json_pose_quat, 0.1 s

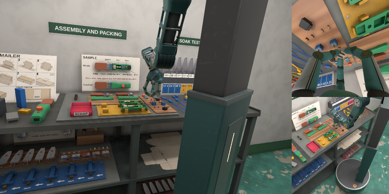R 385 -240 93, 23 -15 -96, 97 15 21, 19, tips 0 -11 151, 19 11 151, -18 10 152. Base. Camera -313 537 357, 67 -70 -27, -70 -71 8
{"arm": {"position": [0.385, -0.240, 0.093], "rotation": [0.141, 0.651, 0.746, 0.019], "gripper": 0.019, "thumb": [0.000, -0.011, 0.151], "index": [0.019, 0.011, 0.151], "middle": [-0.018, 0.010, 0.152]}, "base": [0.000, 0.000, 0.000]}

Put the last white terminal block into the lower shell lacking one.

{"arm": {"position": [0.422, -0.232, 0.094], "rotation": [0.183, 0.742, 0.641, 0.062], "gripper": 0.004, "thumb": [0.000, -0.007, 0.149], "index": [0.011, 0.006, 0.149], "middle": [-0.011, 0.006, 0.149]}}
